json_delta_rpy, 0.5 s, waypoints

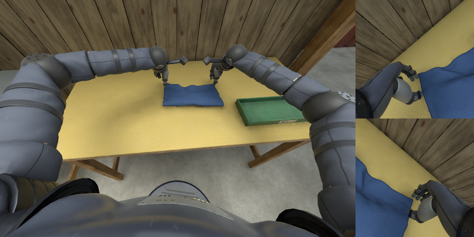R 704 -117 866, 0 -2 -100, 98 20 0, 34, tips 15 23 124, 21 71 125, 4 72 125, -13 72 122, -28 74 109. L 650 146 870, 0 0 -100, -98 -21 0, 34, tips 15 -22 125, 24 -72 125, 6 -72 125, -10 -40 66, -21 -39 59. Base. Camera 121 9 1314, 56 7 -83, 13 -99 0

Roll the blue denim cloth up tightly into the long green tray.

{"right": {"position": {"x": 7.0, "y": -7.2, "z": 0.0}, "rotation": {"roll": 0.2, "pitch": 0.0, "yaw": 0.0}, "grip": 0.36, "thumb": {"thumb_x": -0.1, "thumb_y": -0.1, "thumb_z": 0.1}, "index": {"index_x": 0.0, "index_y": -0.3, "index_z": -0.1}, "middle": {"middle_x": 0.0, "middle_y": -0.2, "middle_z": 0.6}, "ring": {"ring_x": 0.0, "ring_y": -0.1, "ring_z": 0.0}, "little": {"little_x": 0.5, "little_y": -0.8, "little_z": -0.2}}, "left": {"position": {"x": 7.2, "y": -9.2, "z": -4.0}, "rotation": {"roll": -0.2, "pitch": 0.0, "yaw": -0.6}, "thumb": {"thumb_x": 0.2, "thumb_y": 0.6, "thumb_z": -0.4}, "index": {"index_x": -0.7, "index_y": -0.3, "index_z": 0.3}, "middle": {"middle_x": 0.2, "middle_y": -0.2, "middle_z": -0.1}, "ring": {"ring_x": 0.0, "ring_y": 0.0, "ring_z": 0.2}, "little": {"little_x": 0.3, "little_y": 0.0, "little_z": 0.0}}, "base": {"forward": 0.2, "left": 0.0, "turn_left": 0.0}}
